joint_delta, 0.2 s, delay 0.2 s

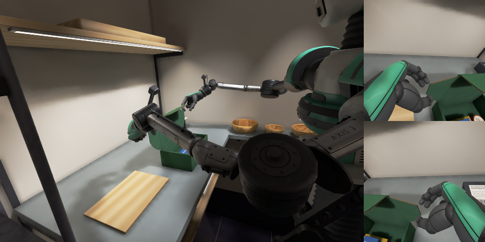R joints 40 64 -28 81 99 -49 24, 589 -356 204, 17 72 -67, 97 -23 0, 26, tips 15 27 124, 24 67 126, 6 68 125, -10 40 66, -22 39 60. L joints 66 32 -58 74 82 -44 41, 643 38 205, -4 -75 -66, -100 5 0, 25, tips 15 -27 124, 23 -67 125, 7 -67 126, -10 -40 66, -21 -39 60. Torso joints 355. Base. Camera 315 600 441, 30 -91 -30, -95 -29 -8

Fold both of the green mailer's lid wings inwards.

R508464473506449529537491t501507499i500494499m500497499r500500499l500500499 L495447490447487522483495t501495499i500502499m500503499r500500499l500500499 B500500500
